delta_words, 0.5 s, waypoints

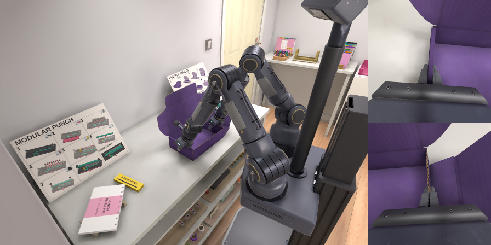R 123 741 1089, -36 86 35, 69 0 73, 2. L -64 737 896, -36 87 34, 70 0 72, 9. Base. Camera 1594, -3 54 84, 100 6 0

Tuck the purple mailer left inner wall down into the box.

R left 1 down 2 tipaway 0 close 2 L left 3 down 10 away 2 tipnear 1 open 1 B500500500
